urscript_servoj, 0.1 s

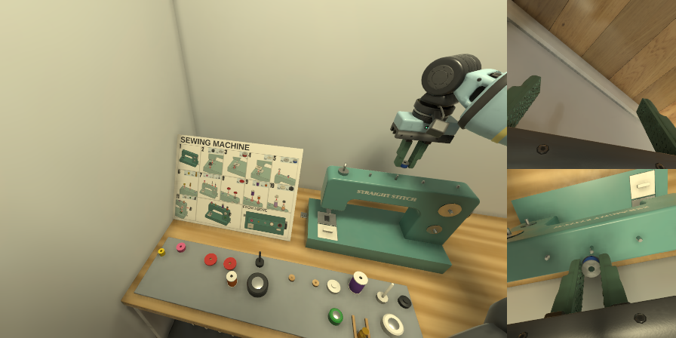R joints 109 68 -77 81 88 -103 41, 493 -510 1073, 0 0 -100, 46 89 0, 19. L joints 3 8 0 32 2 -15 90, 46 355 372, 3 12 -99, -100 1 -3, 110. Torso joints 466. Base. Head -15 38. Camera 158 -23 1398, 76 -21 -61, -26 -96 0
servoj([1.9082, 1.1850, -1.3511, 1.4198, 1.5388, -1.7942, 0.7102]) # right
rq_move(211) # right
servoj([0.0528, 0.1311, -0.0038, 0.5619, 0.0291, -0.2603, 1.5784]) # left
rq_move(0) # left
set_torso([0.466])
set_base([0.000, 0.000, 0.0000])
set_head([-0.2668, 0.6558])

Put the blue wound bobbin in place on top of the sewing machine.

servoj([1.9049, 1.1860, -1.3514, 1.4217, 1.5388, -1.7901, 0.7113]) # right
rq_move(221) # right
